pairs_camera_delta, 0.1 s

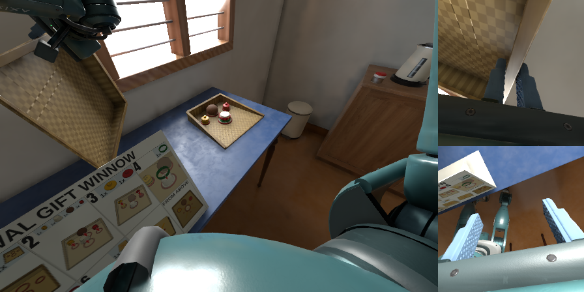R -24 -276 281, 0 71 70, 74 -47 48, 79. L -387 -232 356, -89 0 45, -36 -60 -72, 15. Base. Camera 537, 0 -70 -71

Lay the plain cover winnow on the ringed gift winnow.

R: position x=+0 y=+0 z=+0 rotation rx=+0.0 ry=+18.6 rz=+18.8 | L: position x=+23 y=+0 z=-9 rotation rx=-0.5 ry=+1.4 rz=+9.2 grip=-15 | base forward=+0 left=+0 turn_left=+0.0
